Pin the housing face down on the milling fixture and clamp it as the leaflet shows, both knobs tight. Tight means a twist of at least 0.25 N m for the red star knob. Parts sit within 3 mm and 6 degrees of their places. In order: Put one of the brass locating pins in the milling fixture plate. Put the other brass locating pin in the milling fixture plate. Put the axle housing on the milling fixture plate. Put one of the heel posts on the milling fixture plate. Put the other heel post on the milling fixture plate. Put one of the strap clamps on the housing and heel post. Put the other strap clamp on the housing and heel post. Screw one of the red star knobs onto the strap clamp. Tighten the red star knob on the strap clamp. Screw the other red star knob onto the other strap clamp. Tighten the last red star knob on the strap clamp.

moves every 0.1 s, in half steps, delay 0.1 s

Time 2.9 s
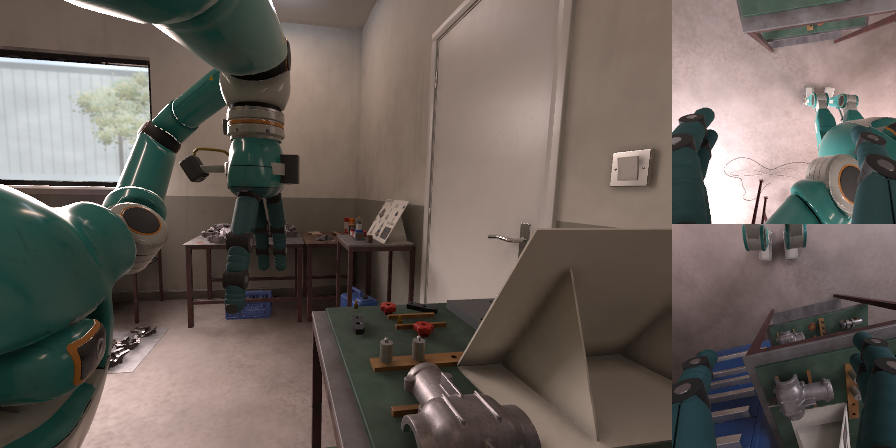C506 R475523341500600500503500600126t500425646i512574647m488574647e471478268 L449496426500600500497500400126t500575645i512426647m488426647e389470456

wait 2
B499502499
B499503497
B499505496
B498506495
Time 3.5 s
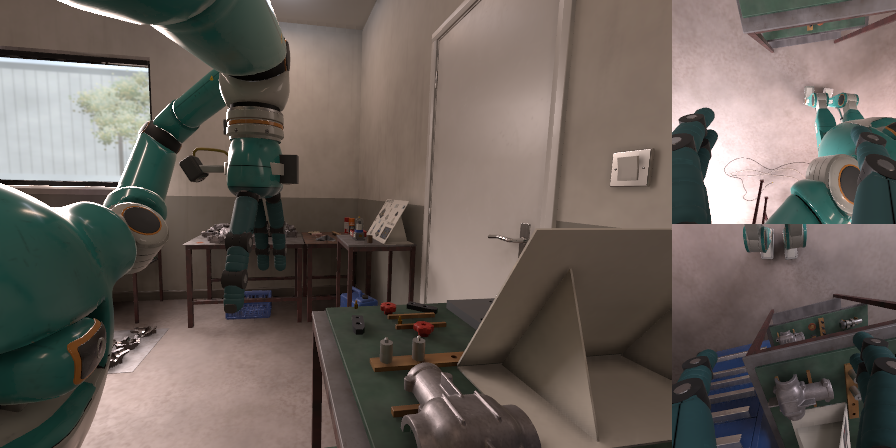C506 R475523342500600500504500600126t500425646i512574647m488574647e471478268 L450496427500600500496500400126t500575645i512426647m488426647e389470456

B497508493
B497510492
B496511491
B496512490
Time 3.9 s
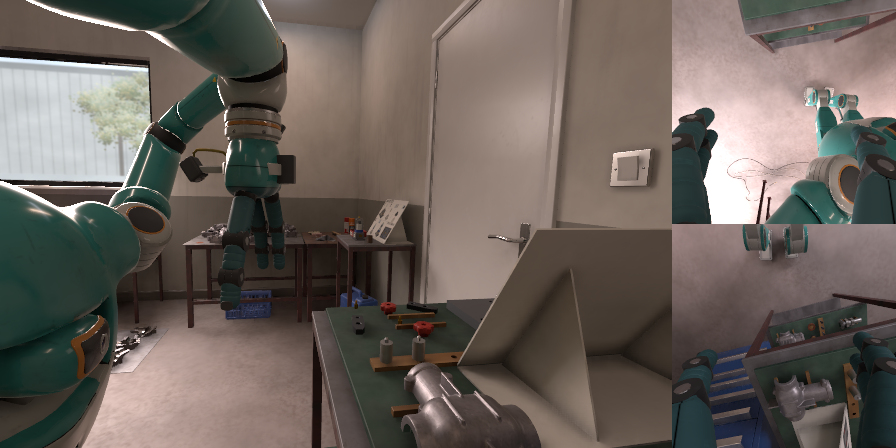C506 R474523344500600500506500600126t500425646i512574647m488574647e468478270 L450496429500600500494500400126t500575645i512426647m488426647e390470459

B495514488
B495515487
B495517486
B494519485
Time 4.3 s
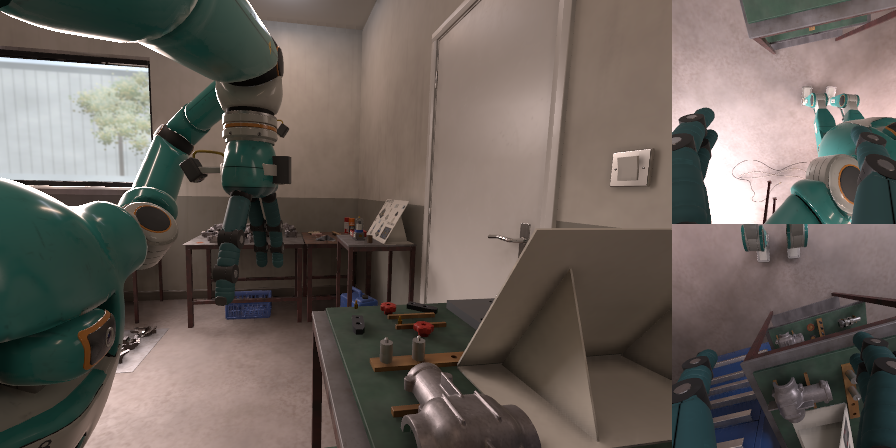C506 R472523346500600500510500600126t500425646i512574647m488574647e464478273 L452496433500600500490500400126t500575645i512426647m488426647e393470465

B493520484
B493521483
B493522481
B493523480
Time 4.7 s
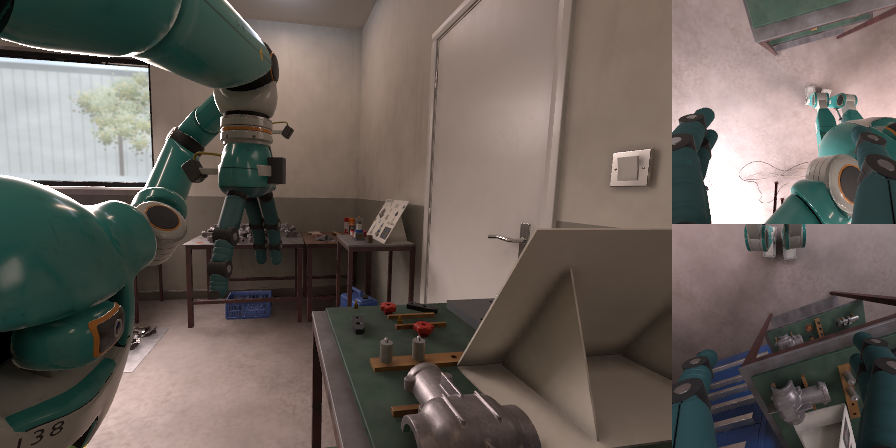C506 R470523351500600500515500599126t500425646i512574647m488574647e458478278 L454496438500600500485500401126t500575645i512426647m488426647e397470473

B492525479
B491527478
B491528478
B491529476
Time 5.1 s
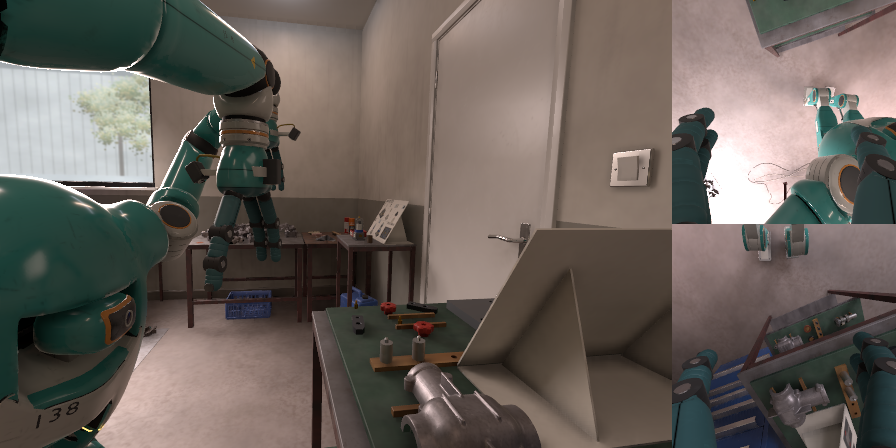C506 R468523357500600500521500598126t500425646i512574647m488574647e452478284 L458496445500600500479500402126t500575645i512426647m488426647e402469483

B491529475
B490530475
B490532474
B490534472
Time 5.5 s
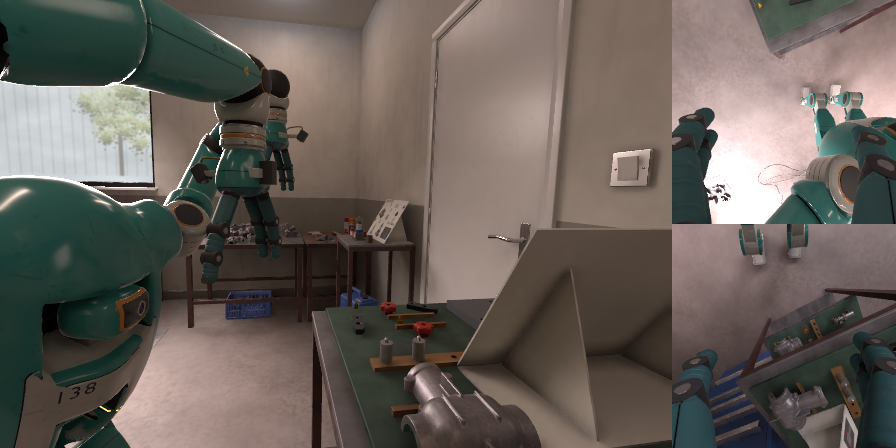C506 R465523363500600500529500596126t500425646i512574647m488574647e444478292 L462496452500600500472500404126t500575645i512426647m488426647e410470494

B490534472
B489534472
B489535471
B488536470
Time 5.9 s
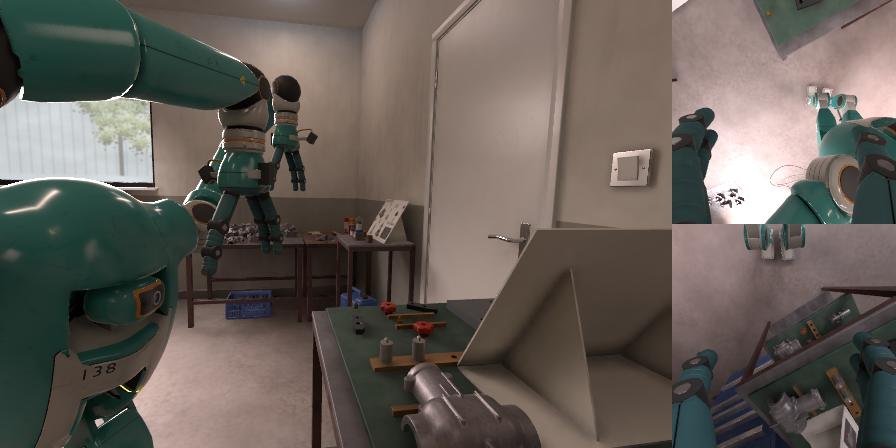C506 R464523371500600500537500593126t500425646i512574647m488574647e436478302 L468496460500600500463500407126t500575645i512426647m488426647e419469507

B488537469
B488538468
B489539468
B488540468
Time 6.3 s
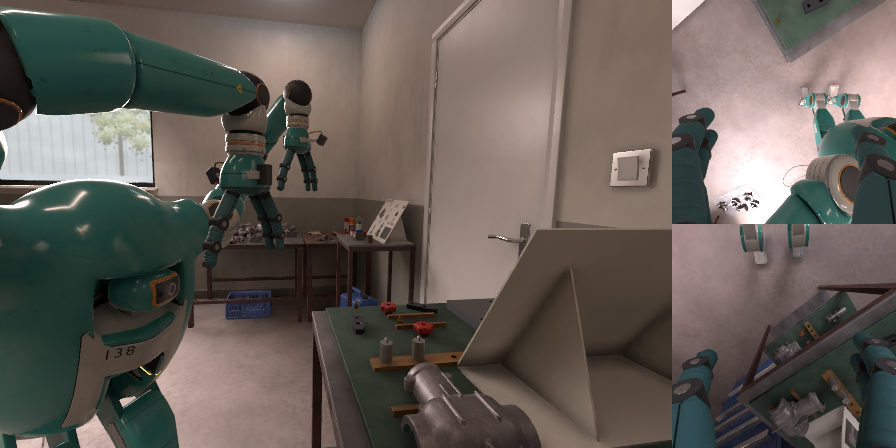C506 R462523380500600500546500589126t500425646i512574647m488574647e428478314 L475496468500600500455500411126t500575645i512426647m488426647e431469519

B488539468
B488539467
B487540467
B487541467
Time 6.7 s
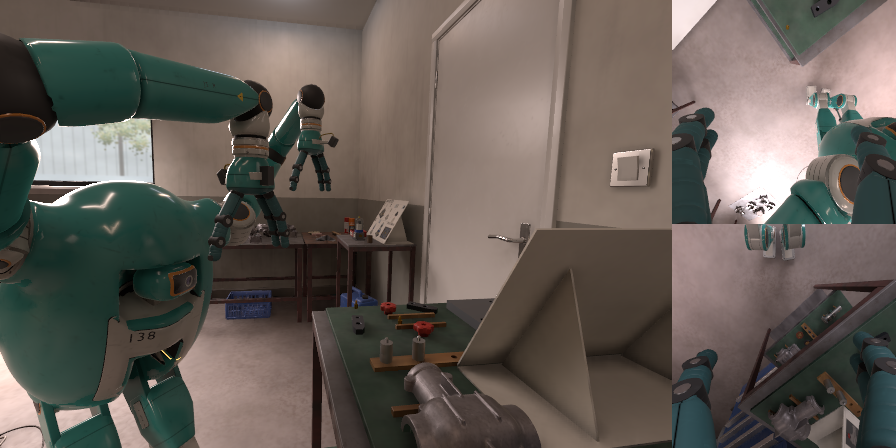C506 R462523390500600500554500584126t500425646i512574647m488574647e421478327 L483496476500600500446500416126t500575645i512426647m488426647e444469531

B487541466
B488541466
B488541466
B487542466
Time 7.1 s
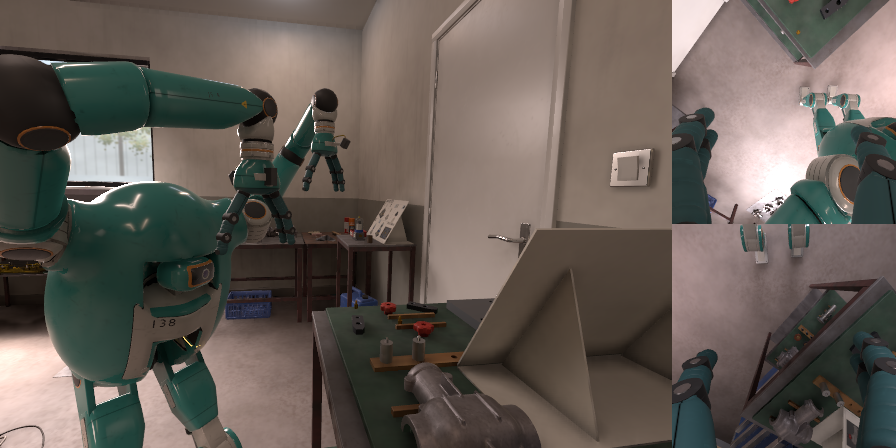C506 R462523400500600500563500578126t500425646i512574647m488574647e416478341 L492496483500600500438500422126t500575645i512426647m488426647e459469542

B487542466
B487541466
B487541465
B488541466
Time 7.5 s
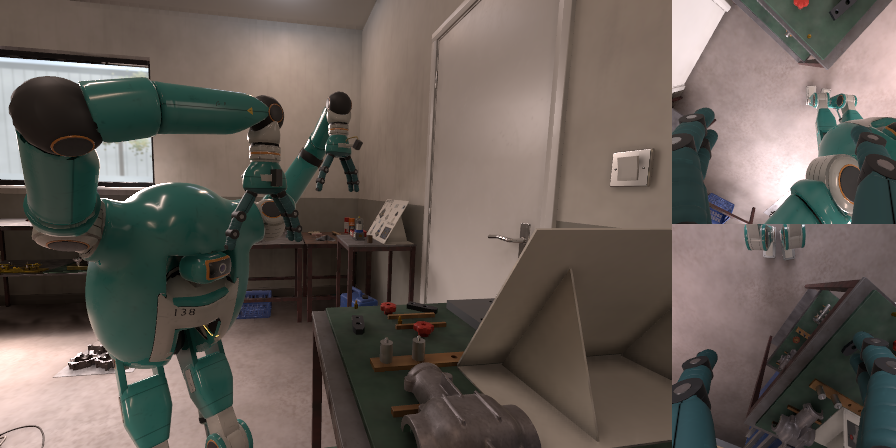C506 R464523410500600500570500571126t500425646i512574647m488574647e411478357 L503496490500600500430500429126t500575645i512426647m488426647e476469551

B488541467
B488541467
B488540467
B487540467
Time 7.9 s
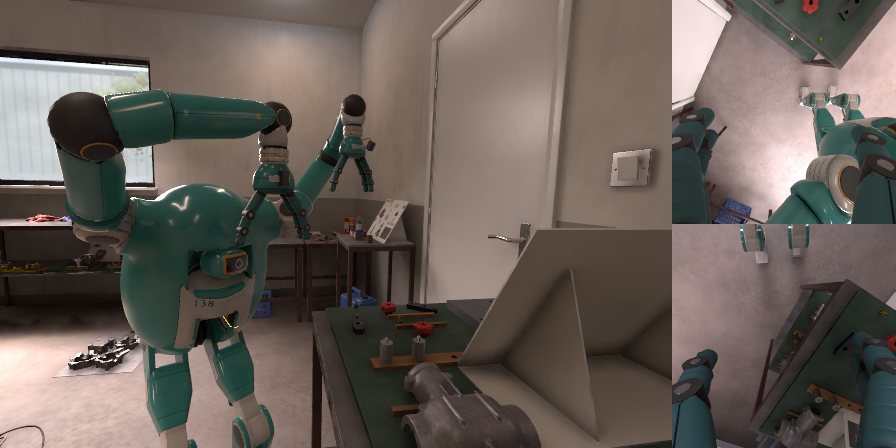C506 R467523419500600500577500563126t500425646i512574647m488574647e409478372 L513496495500600500423500436126t500575645i512426647m488426647e493469559

B487539467
B488538468
B489538468
B489538469
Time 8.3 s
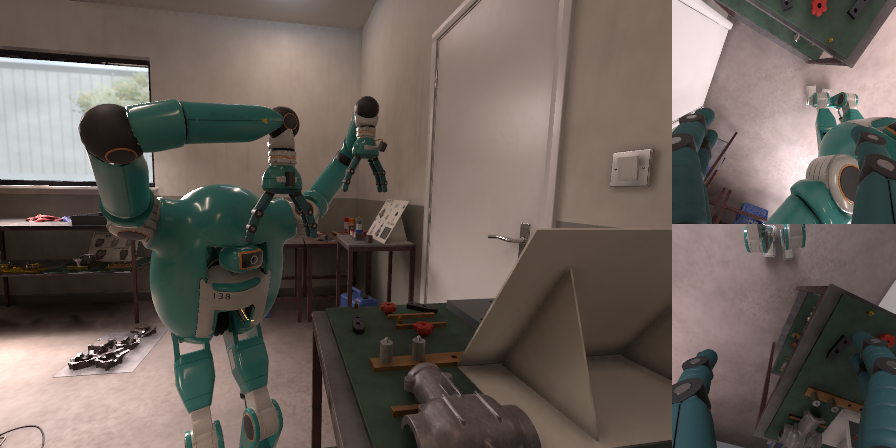C506 R470523428500600500583500555126t500425646i512574647m488574647e408478387 L524496498500600500417500444126t500575645i512426647m488426647e510469564

B488538469
B488536470
B489535471
B490534472
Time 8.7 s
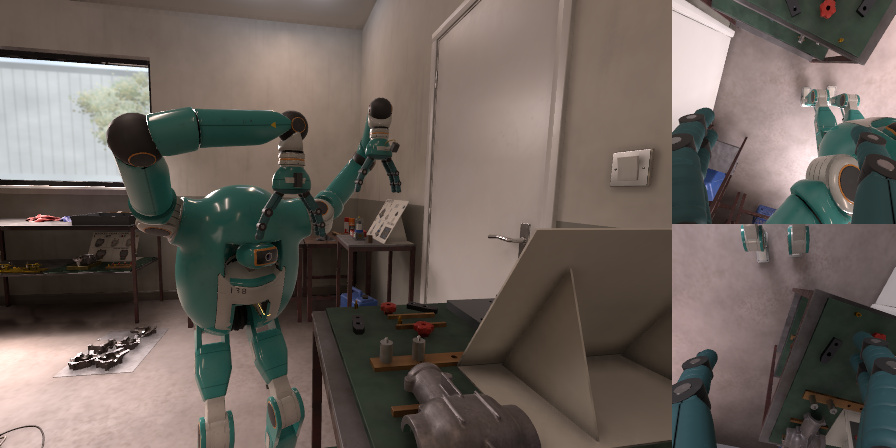C506 R474523436500600500588500547126t500425646i512574647m488574647e408478401 L534496501500600500412500452126t500575645i512426647m488426647e527469568

B490534472
B489533473
B490531474
B490531475
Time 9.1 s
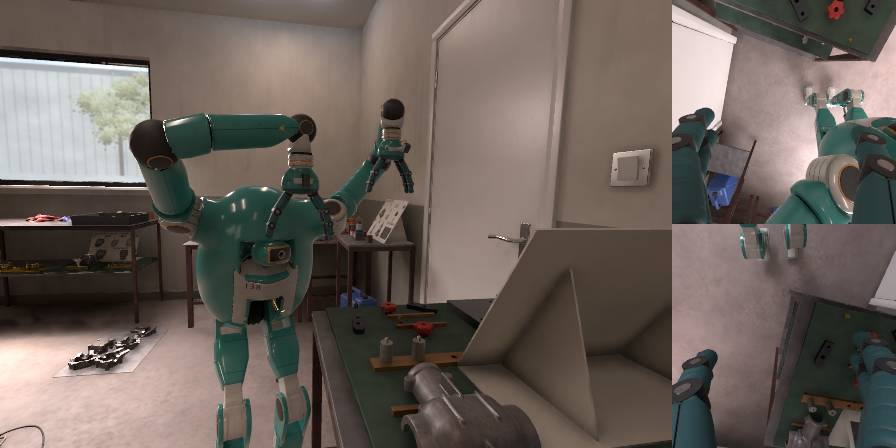C506 R478523443500600500592500540126t500425646i512574647m488574647e409478413 L544497502500600500408500460126t500575645i512426647m488426647e542469570

B491530476
B491529476
B491527477
B491525478
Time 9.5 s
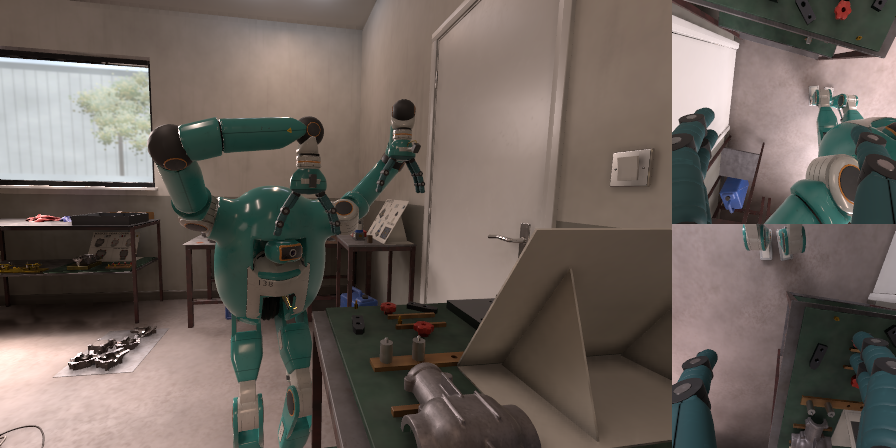C506 R482523448500600500594500533126t500425646i512574647m488574647e412478424 L552497503500600500406500467126t500575645i512426647m488426647e556469570

B492524480
B493523481
B493523481
B493521483
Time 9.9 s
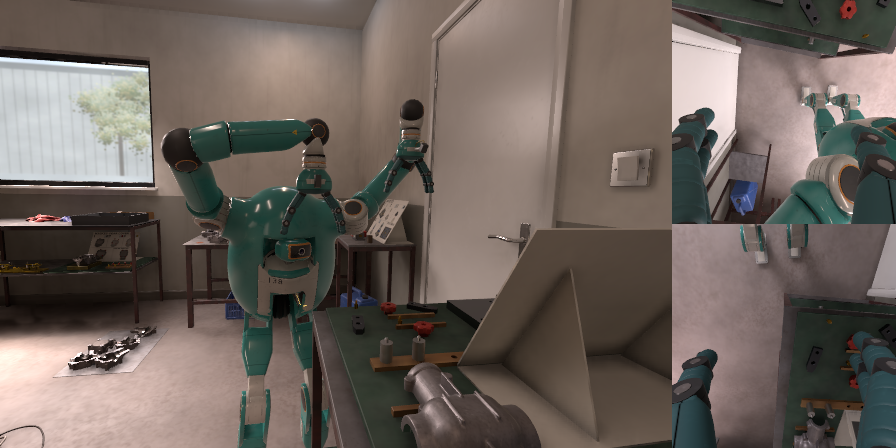C506 R486523453500600500596500527126t500425646i512574647m488574647e414478433 L559496503500600500404500473126t500575645i512426647m488426647e567470570

B494519484
B494518485
B495517486
B495515488
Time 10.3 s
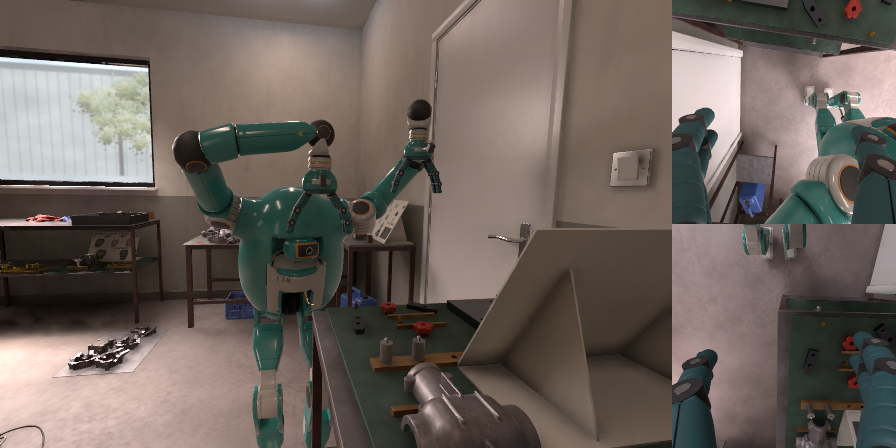C506 R489523456500600501597500522126t500425646i512574647m488574647e416478441 L564496503500600500403500477126t500575645i512426647m488426647e576470569

B495513489
B496512490
B497511491
B497509492
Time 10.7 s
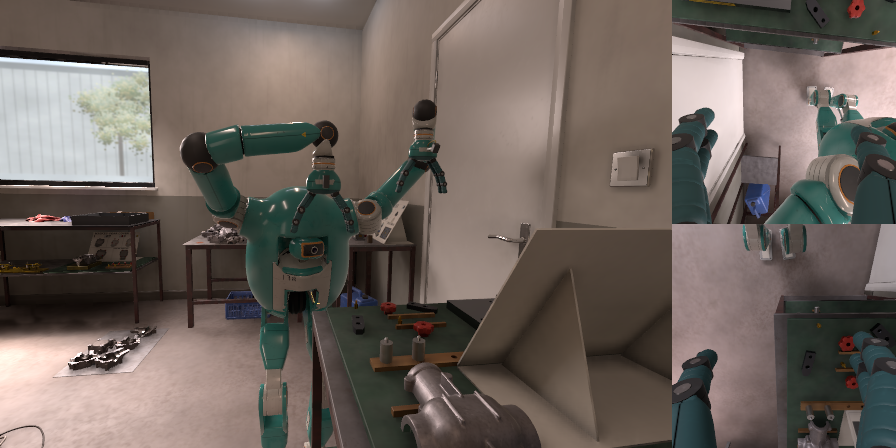C506 R491523459500600500598500519126t500425646i512574647m488574647e418478445 L568496503500600500402500481126t500575645i512426647m488426647e583470568

B497508493
B498506495
B499504497
B499503498
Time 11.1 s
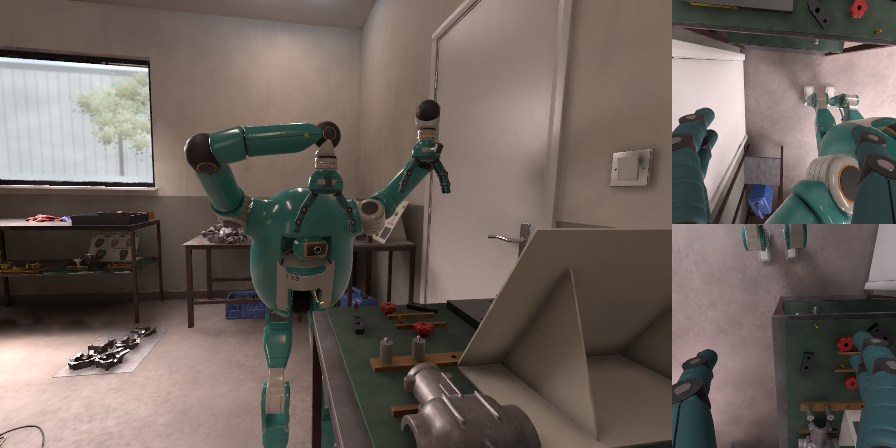C506 R493523460500600500599500517126t500425646i512574647m488574647e420478448 L570496502500600500402500483126t500575645i512426647m488426647e586470568

hold
hold
hold
hold
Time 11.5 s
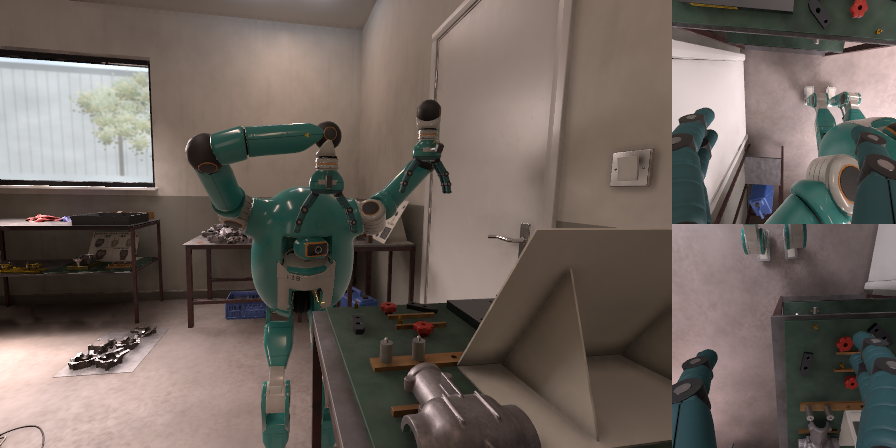C506 R493523460500600500599500517126t500425646i512574647m488574647e420478449 L571496502500600500401500483126t500575645i512426647m488426647e587470568

hold
hold
R475500497 L497500497t500497500i500503500m500503500e506502493
R447500492 L493500494t500489500i500511500m500511500e510504487
R430500488 L491500493t500488500i500512500m500512500e512506487
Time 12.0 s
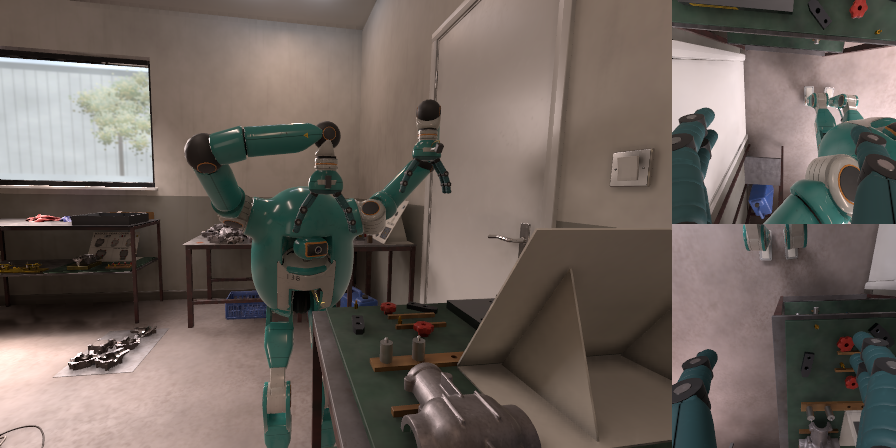C506 R491523460500600500599500517126t500425646i512574647m488574647e418478449 L570496502500600500401500483126t500574646i512427647m488427647e587470567

R424500488 L491500495t500489500i500511500m500511500e510506487
R422500489 L491500495t500492500i500511500m500511500e504500490
R422500489 L493500494t500494500i500511500m500511500
R421500487 L493500494t500495500i500511500m500511500
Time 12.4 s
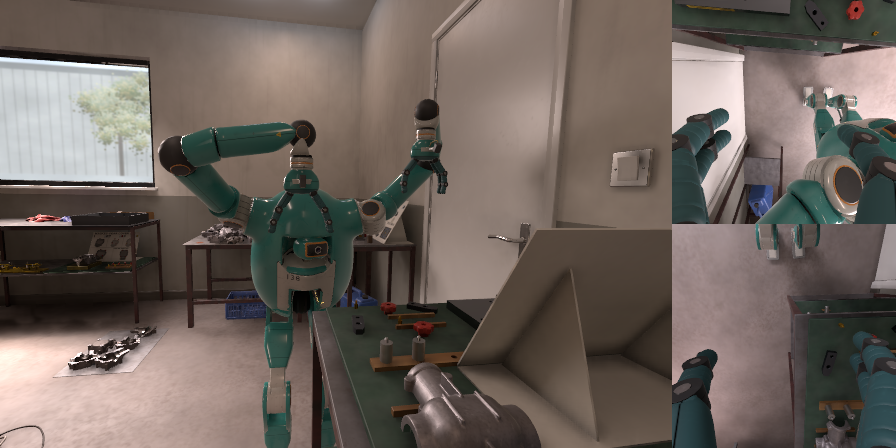C506 R475523457500600500599499517126t500425646i512574647m488574647e402480449 L569496501500600500401500483102t500561646i512441647m488441647e589470564

R421500487 L491500495t500494500i500511500m500511500
R422500489 L491500495t500493500i500511500m500511500
R422500489 L493500494t500492500i500511500m500511500
R421500487e428510536 L493500492t500492500i500511500m500511500
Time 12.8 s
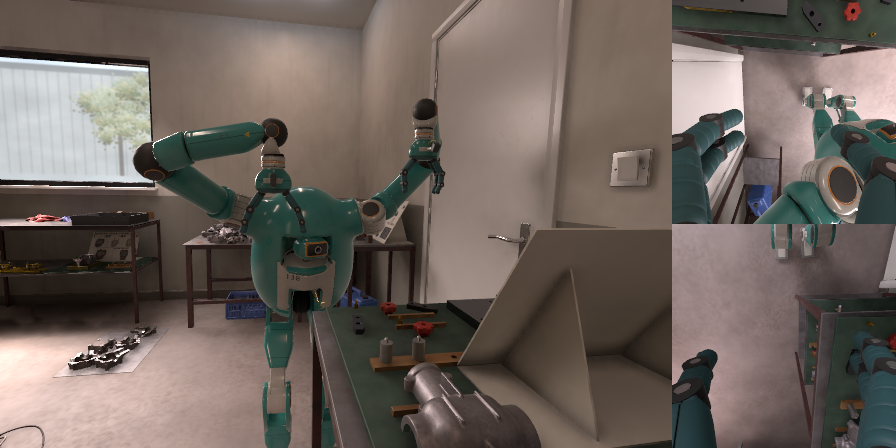C506 R455523454501600500599499517126t500425646i512574647m488574647e381485455 L567496499500600500402500483079t500552646i512456647m488456647e588469563

R424500488 L493500492t500491500i500512500m500512500
R431500489 L491500495t500491500i500512500m500512500
R442500491 L493500494t500491500i500512500m500512500
R467500494 Lt500490500i500513500m500513500
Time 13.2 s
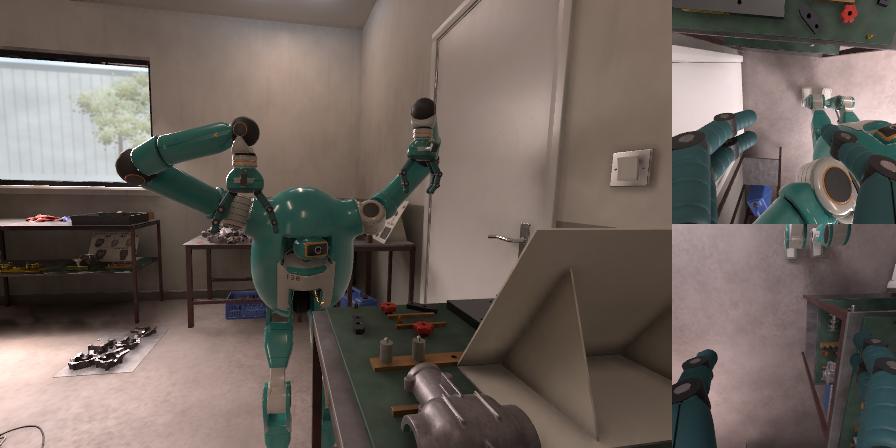C506 R441523451501600500599499517126t500425646i512574647m488574647e370487461 L565496498500600500402500483059t500544646i512468647m488468647e587468562

R488500498 L499500498t500488500i500513500m500513500
Lt500488500i500506500m500506500
Lt500487499i500506499m500506499
Lt500487499
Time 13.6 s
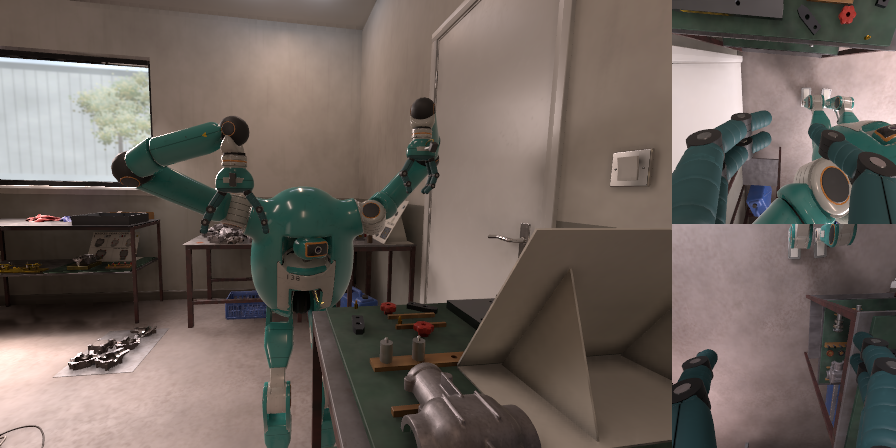C506 R437523450500600500599500517126t500425646i512574647m488574647e366488463 L565496497500600500402500483032t500531646i512481647m488481647e587467562

Lt500496499i500505499m500505499
L502502499t500488495i500512496m500512496
L507508495499500503500t500498500i500501500m500501500
L511514491498498505500t500490497i500505498m500505498
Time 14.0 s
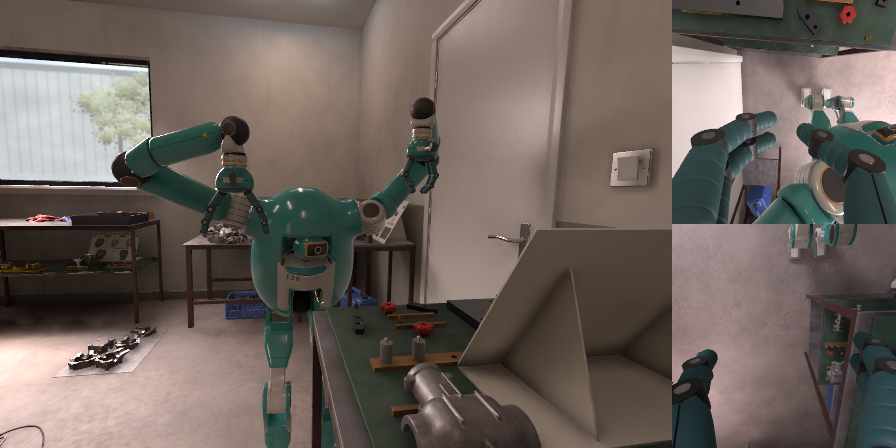C506 R437523450500600500599500517126t500425646i512574647m488574647e367488463 L565497497500600500402500483016t500520644i512487646m488487646e587467562

L516522487499498507500t500502502i500495502m500495502
L520530481497498510500t500498500i500501500m500501500e536534483
L522538474498498512500t500503502i500495502m500495502e546544475
L519546466499498513500i500497501m500497501e545550468
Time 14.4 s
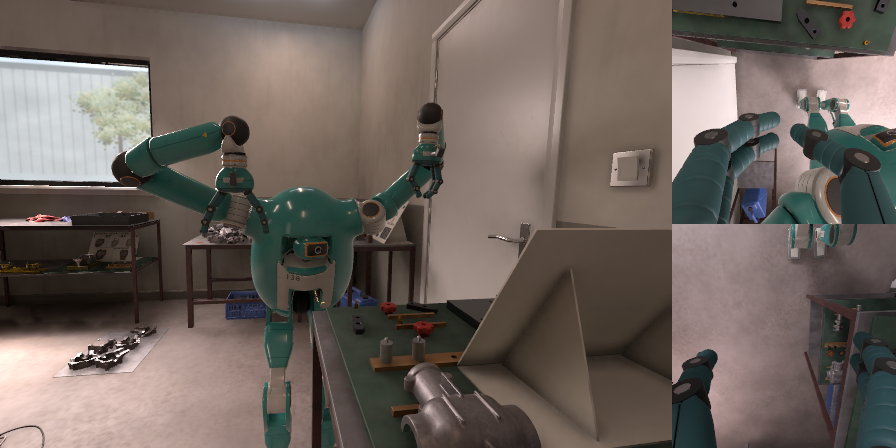C506 R437523450500600500599500517126t500425646i512574647m488574647e367487463 L568501494495600498402495482010t500515644i512488646m488488646e593473560

L514554460499500513500e544554460
L505560455499502513500e545560451
L494564448501504513500e540560440
L481568443502506510500e536560429
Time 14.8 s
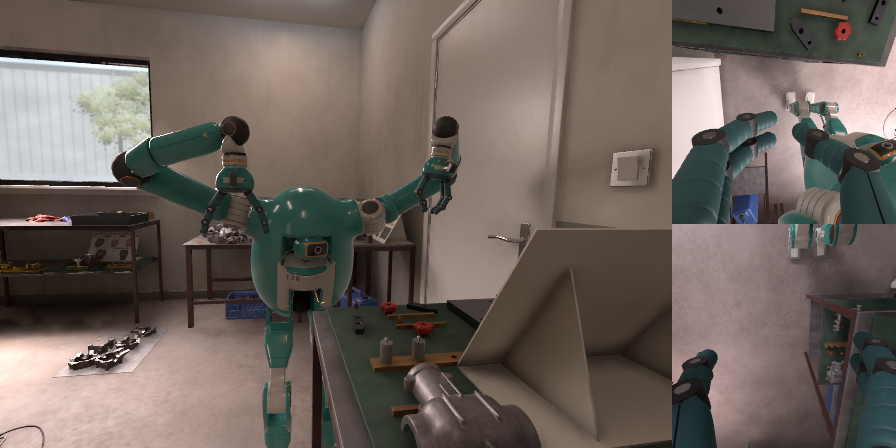C506 R437523450500600500599500517126t500425646i512574647m488574647e367487463 L570513486484599498403484482014t500517645i512485646m488485646e603485552

L467572440501510508500
L451570438500514506500e517556409
L439570441503516503500e507552402
L424564442502520499500e496542396
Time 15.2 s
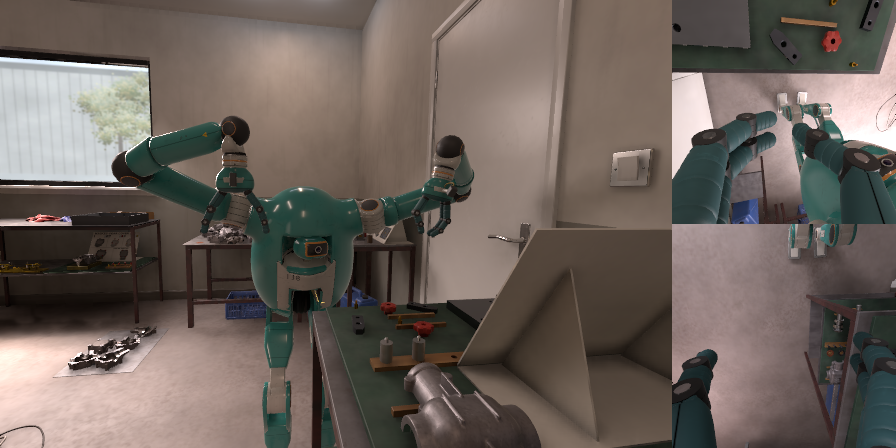C506 R437523450500600500599500517126t500425646i512574647m488574647e367488463 L563528473478598501403478489014t500517645i512485646m488485646e609498534

L417558450499520498500e484532398
L411556457498522496500e474526398
L410550465497524493500e466516401
L409546473496524491500e458506407
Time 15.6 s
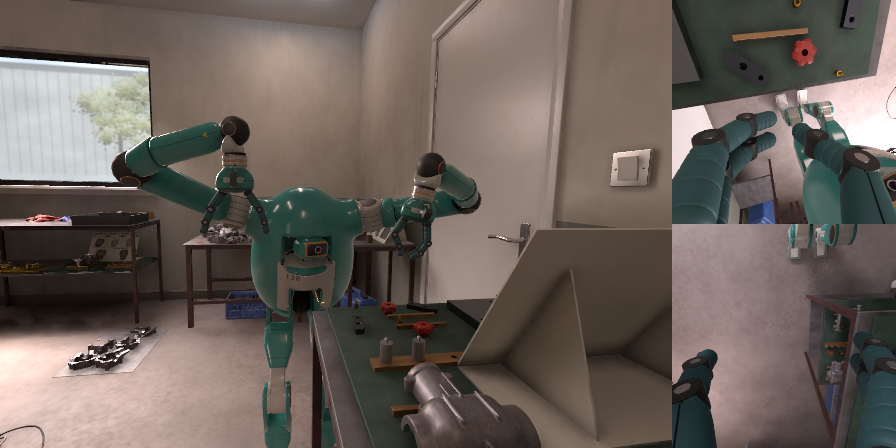C506 R437523450500600500599500517126t500425646i512574647m488574647e367487463 L545541461481598505402480504014t500517645i512485646m488485646e606506511

L415540483495522489500e453500418
L422536489495522489500e453498426
L430528494494520490500e453490439
L441526498494518490500e455488449
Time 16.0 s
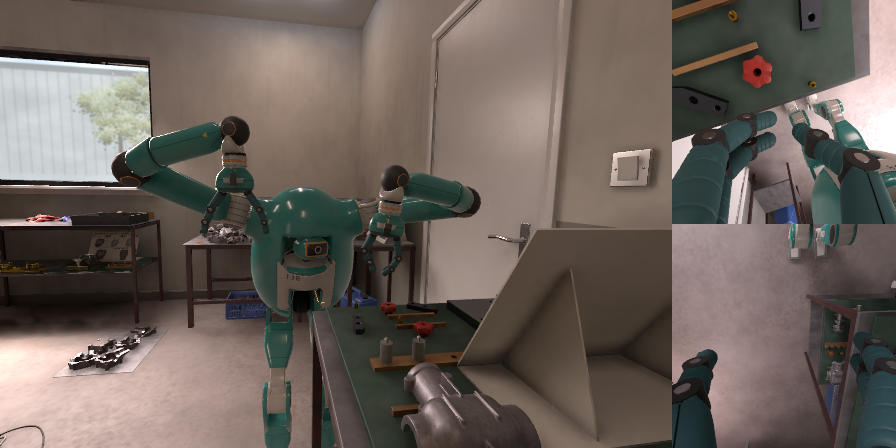C506 R437523450500600500599500517126t500425646i512574647m488574647e367487463 L526550456490599505403490523014t500517645i512485646m488485646e596506492

L452522500494516490500e458492457
L463518500495512493500e468490470
L472514501496508495500e476494478
L483506501497506497500e484492487
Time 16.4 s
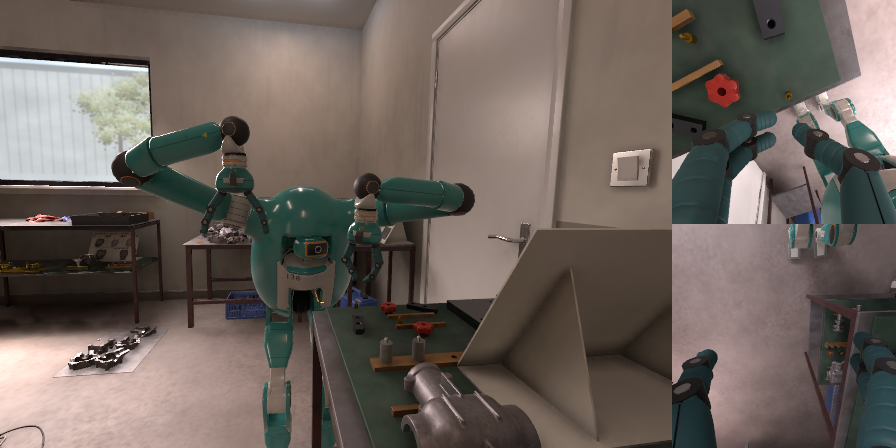C506 R437523450500600500599500517126t500425646i512574647m488574647e367487463 L516556456498600502406498534014t500517645i512485646m488485646e587504482

L492504501e493498494
hold
hold
L502504499
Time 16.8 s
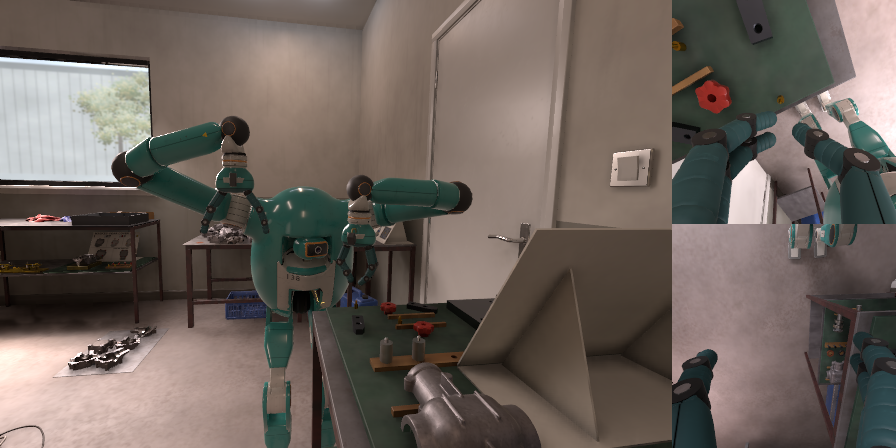C506 R437523450500600500599500517126t500425646i512574647m488574647e367487463 L513556456500600500407500537014t500517645i512485646m488485646e585503480

L503520492
L503536486499500498500
L503542490
L501538497
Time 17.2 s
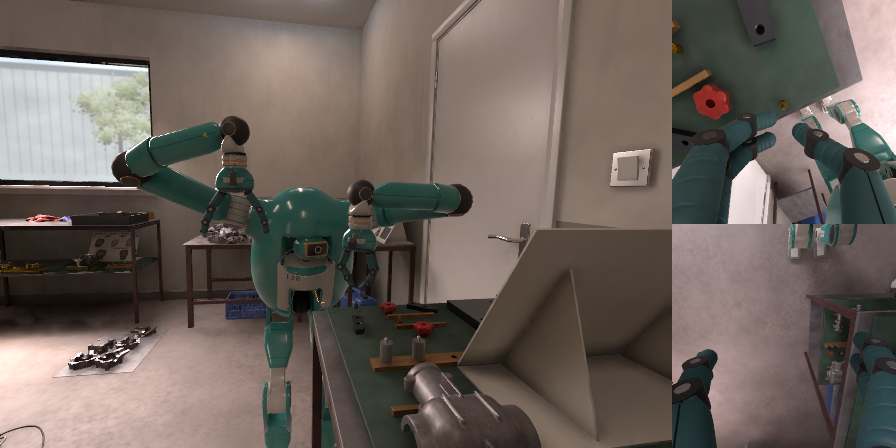C506 R437523450500600500599500517126t500425646i512574647m488574647e367487463 L514561455500600500407500537014t500517645i512485646m488485646e585505480

L500534500
L500528500
L500522500
L500518500
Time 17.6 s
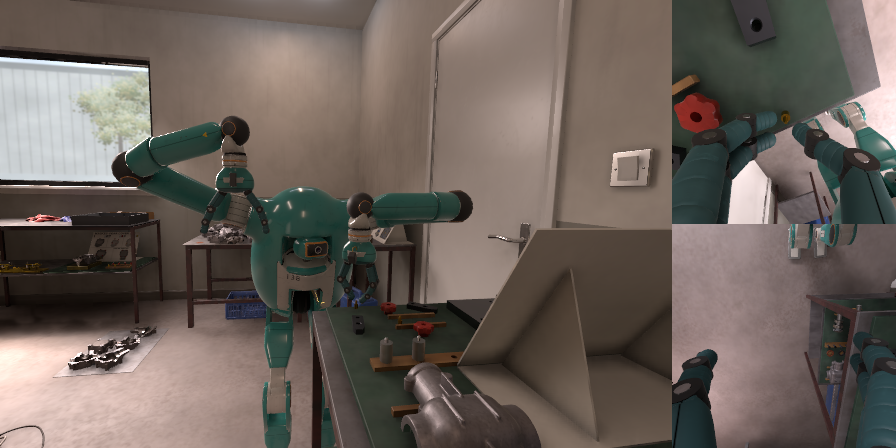C506 R437523450500600500599500517126t500425646i512574647m488574647e367487463 L514568454501600500407501537014t500517645i512485646m488485646e585510479

L500512500
L500508500
hold
L500502500
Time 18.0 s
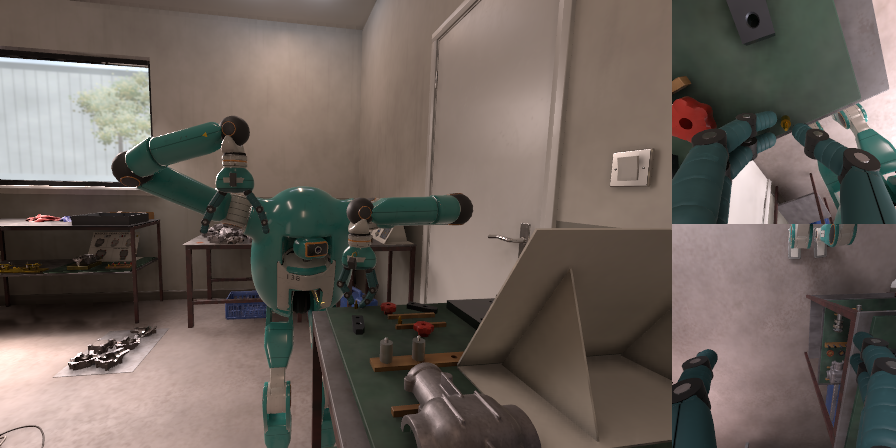C506 R437523450500600500599500517126t500425646i512574647m488574647e367487463 L514571454501600500407501537014t500517645i512485646m488485646e585511479

hold
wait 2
L498500501
hold
hold
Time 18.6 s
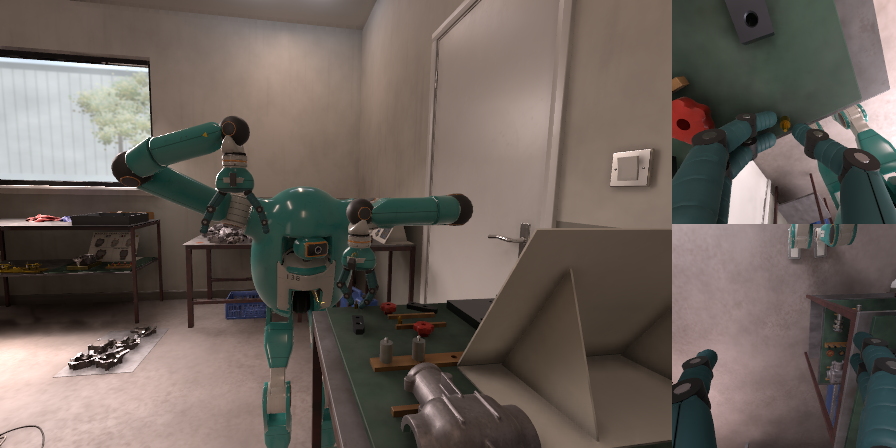C506 R437523450500600500599500517126t500425646i512574647m488574647e367487463 L514571454501600500407501537014t500517645i512485646m488485646e585511479

hold
Lt500496500i500505500m500505500
hold
Lt500496500
Lt500496500i500505500m500505500
Lt500496500i500505500m500505500
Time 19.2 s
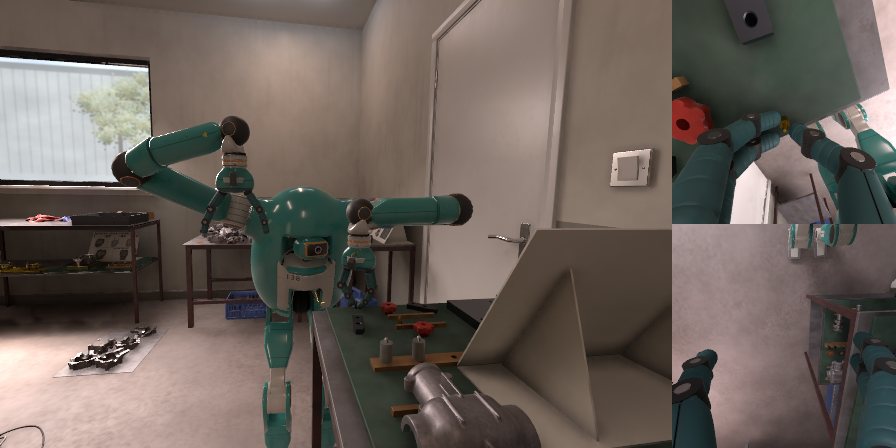C506 R437523450500600500599500517126t500425646i512574647m488574647e367487463 L514571454501600500407501537007t500513645i512489647m488489646e585511479

Lt500498500i500501500m500505500
Lt500499500i500502499m500501500
Lt500498499i500503498m500500499
L506490500500498500500
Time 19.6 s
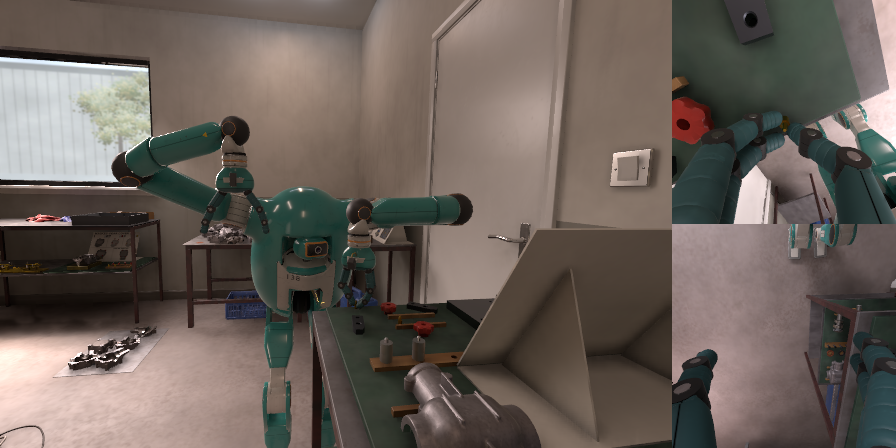C506 R437523450500600500599500517126t500425646i512574647m488574647e367487463 L514571454501600500407501537002t500511646i512490647m488494647e585511479

L515470500500492500500t500497499i500504499m500501500
L539458499500480500500m500501500
L569460500500464500500
L593470501502452499500e557472572
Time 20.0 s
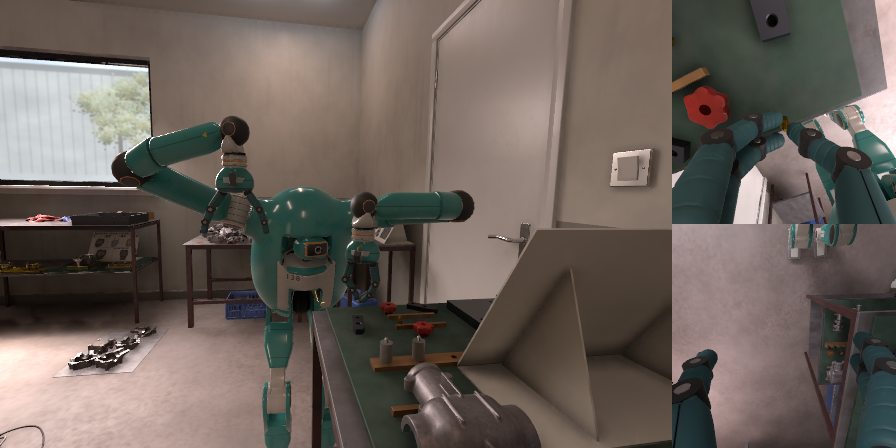C506 R437523450500600500599500517126t500425646i512574647m488574647e367487463 L518566454500600499404501530002t500511645i512490647m488494646e588508482

L602478501502448499500
L603484499500448500500
L603490499500446500500
L603492499502446499500
